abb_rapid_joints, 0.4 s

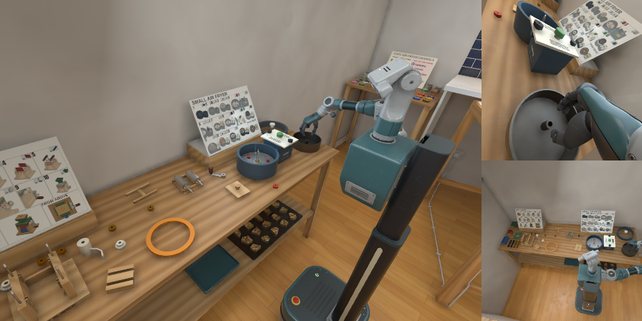R joints 91 72 -105 67 131 -59 -69, 554 -447 88, 1 0 -100, 65 76 1, 38, tips 15 20 124, 24 73 125, 6 74 126, -10 40 67, -21 39 60. Torso joints 674. Base. Camera -130 884 815, 57 -61 -55, -71 -71 5
MoveAbsJ [91.5,71.8,-105.2,66.9,131.1,-59.1,-69.1], vmax, fine, tool0;
g_MoveTo 38.2;
Set_thumb [15.1,20.2,124.0];
Set_index [23.8,73.1,125.3];
Set_middle [6.2,73.7,125.6];
Set_ring [-9.9,40.2,66.6];
Set_little [-21.4,38.8,60.0];
Set_torso [674.0];
Set_base [0.0,0.0,0.0];

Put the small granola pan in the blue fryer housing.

MoveAbsJ [87.0,70.8,-104.5,65.2,133.1,-56.5,-72.4], vmax, fine, tool0;
g_MoveTo 38.3;
Set_thumb [15.2,19.9,124.0];
Set_middle [6.2,73.0,125.9];
Set_ring [-10.0,40.6,65.8];
Set_little [-20.7,39.1,59.7];
Set_base [0.0,-0.1,0.0];
